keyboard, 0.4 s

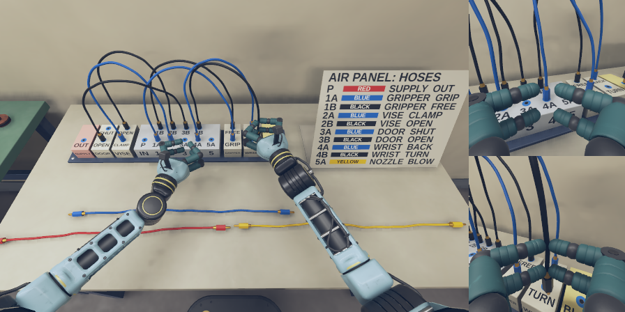R 64 497 476, -39 4 92, 92 -4 39, 2, tips 19 -8 109, 19 10 109, -19 9 109, -19 -9 108. L -136 534 428, 29 4 96, 96 1 -29, 15, tips 19 16 109, 19 -16 109, -19 -16 109, -19 16 109. Base. Head 0 54. Camera 643, 0 81 58, 100 0 0

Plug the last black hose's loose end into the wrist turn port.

R> a6 f3 w13 x2 L> x1
